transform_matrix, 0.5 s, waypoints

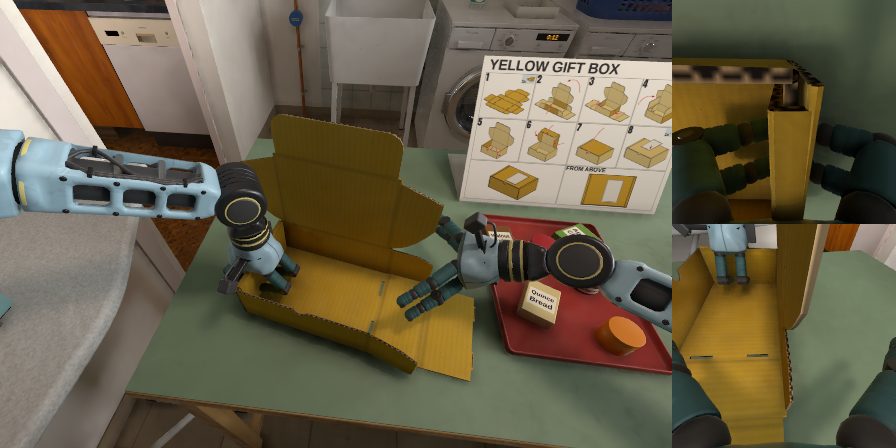R 450 -116 68, 33 83 -45, 94 -35 6, 112, tips 19 -95 113, 19 94 113, -19 93 114, -19 -95 113. L 436 145 -5, 0 0 -100, 28 96 0, 4, tips 19 11 106, 19 -9 106, -19 -10 106, -19 10 106. Base. Head 2 47. Camera 132 2 492, 68 3 -73, 4 -100 0
right matrix: 0.109 0.936 0.333 0.450 0.443 -0.346 0.827 -0.116 0.890 0.057 -0.452 0.068; gripper: 0.112; thumb: 0.019 -0.095 0.113; index: 0.019 0.094 0.113; middle: -0.019 0.093 0.114; ring: -0.019 -0.095 0.113
left matrix: -0.960 0.281 0.002 0.436 0.281 0.960 0.002 0.145 -0.001 0.002 -1.000 -0.005; gripper: 0.004; thumb: 0.019 0.011 0.106; index: 0.019 -0.009 0.106; middle: -0.019 -0.010 0.106; ring: -0.019 0.010 0.106
base: 0.000 0.000 0.000
head: 0.038 0.821

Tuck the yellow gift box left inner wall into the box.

right matrix: 0.165 0.949 0.268 0.422 0.573 -0.313 0.757 -0.171 0.803 0.029 -0.596 0.068; thumb: 0.019 -0.094 0.113; middle: -0.019 0.094 0.112
left matrix: -0.959 0.282 -0.001 0.436 0.282 0.959 0.000 0.145 0.001 0.000 -1.000 -0.006; gripper: 0.000; thumb: 0.019 0.006 0.102; index: 0.019 0.001 0.096; middle: -0.019 0.001 0.097; ring: -0.019 -0.001 0.096
